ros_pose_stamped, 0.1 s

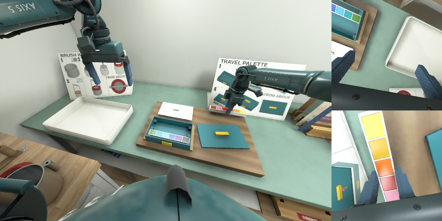R 587 -301 67, 1 -1 -100, -99 17 -1, 29. L 454 219 287, 0 0 -100, 0 100 0, 110. Base. Camera 112 6 480, 73 6 -68, 8 -100 0
right_pose: {position: {x: 0.5870, y: -0.3010, z: 0.0668}, orientation: {x: 0.644, y: -0.765, z: 0.007, w: 0.002}}
right_gripper: {position: 0.0293}
left_pose: {position: {x: 0.4544, y: 0.2195, z: 0.2872}, orientation: {x: 0.000, y: 1.000, z: 0.000, w: 0.000}}
left_gripper: {position: 0.1100}
base: {forward: 0.0000, left: 0.0000, turn_left: 0.000}

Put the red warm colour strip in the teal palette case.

right_pose: {position: {x: 0.5852, y: -0.2972, z: 0.0983}, orientation: {x: 0.660, y: -0.751, z: 0.007, w: 0.002}}
right_gripper: {position: 0.0193}
left_pose: {position: {x: 0.4542, y: 0.2195, z: 0.2873}, orientation: {x: 0.000, y: 1.000, z: 0.000, w: 0.000}}
base: {forward: -0.0002, left: -0.0001, turn_left: 0.000}
